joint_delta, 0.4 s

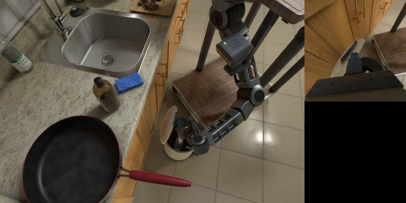R joints -95 51 89 89 76 99 97, 653 206 586, -6 -81 -58, -100 7 0, 0. Torso joints 119. Camera 914 473 1534, -18 -42 -89, -87 49 -5

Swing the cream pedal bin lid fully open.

R616487442469517530494501 T501
